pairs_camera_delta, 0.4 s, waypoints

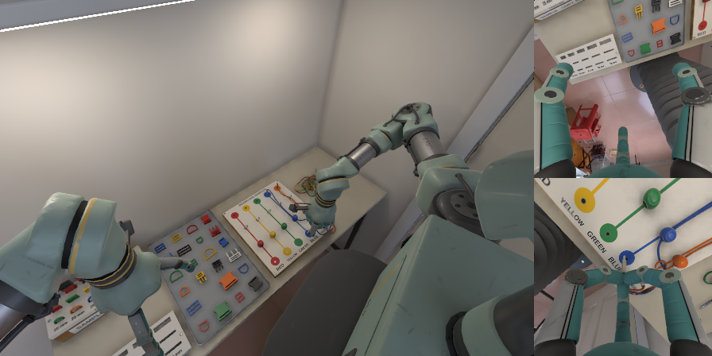R 161 169 821, -6 69 72, 43 -63 64, 0, tips 0 -7 134, 7 5 132, -7 4 134. L -204 223 434, 1 69 73, 62 -57 54, 142, tips 0 82 147, 71 -41 147, -71 -41 147. Base. Camera 1537, -1 -69 -73

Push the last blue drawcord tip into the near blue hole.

R: position x=+7 y=+4 z=+11 thumb thumb_x=+0 thumb_y=+5 thumb_z=-3 index index_x=-4 index_y=-3 index_z=-3 middle middle_x=+5 middle_y=-4 middle_z=-4 | L: position x=+0 y=+0 z=+0 rotation rx=+0.0 ry=+0.0 rz=+0.0 | base forward=+0 left=+0 turn_left=+0.0
